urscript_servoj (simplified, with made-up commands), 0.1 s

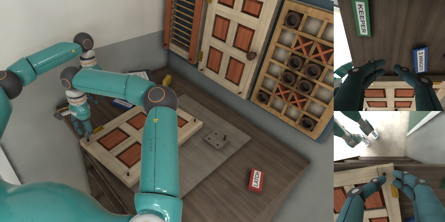R joints 142 23 -88 80 116 -84 27, 435 129 70, 0 -1 -100, 54 84 -1, 13, tips 0 -15 145, 12 15 147, -12 14 146. L joints 122 53 -75 58 -70 99 4, 621 169 84, -12 -18 -98, 85 -52 -1, 18, tips 0 18 146, 12 -17 147, -12 -17 147. Torso joints 371. Base. Camera -128 -286 742, 75 16 -65, 25 -97 6
right: servoj([2.4830, 0.4059, -1.5417, 1.3959, 2.0262, -1.4629, 0.4696])
right: rq_move(229)
right: set_thumb([0.000, -0.015, 0.145])
right: set_index([0.012, 0.015, 0.147])
right: set_middle([-0.012, 0.014, 0.146])
left: servoj([2.1268, 0.9218, -1.3050, 1.0130, -1.2286, 1.7359, 0.0637])
left: rq_move(219)
left: set_thumb([0.000, 0.018, 0.146])
left: set_index([0.012, -0.017, 0.147])
left: set_middle([-0.012, -0.017, 0.147])
set_torso([0.371])
set_base([0.000, 0.000, 0.0000])

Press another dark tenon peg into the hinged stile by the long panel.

right: servoj([2.4763, 0.3992, -1.5669, 1.4046, 2.0271, -1.4382, 0.4706])
right: rq_move(228)
left: servoj([2.1265, 0.9190, -1.3054, 1.0057, -1.2290, 1.7366, 0.0591])
left: rq_move(218)
left: set_thumb([0.000, 0.018, 0.145])
left: set_index([0.012, -0.017, 0.146])
